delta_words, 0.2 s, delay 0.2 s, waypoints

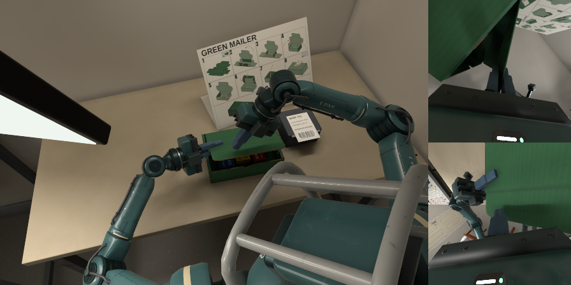R 20 645 445, -54 82 -19, 83 56 8, 0. L -33 722 495, 88 18 43, -8 -85 52, 8. Base. Camera 857, -5 82 57, 100 7 0

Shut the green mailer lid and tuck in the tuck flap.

R right 5 down 10 near 5 tipaway 0 open 1 L down 2 tipaway 0 close 3 B500500500
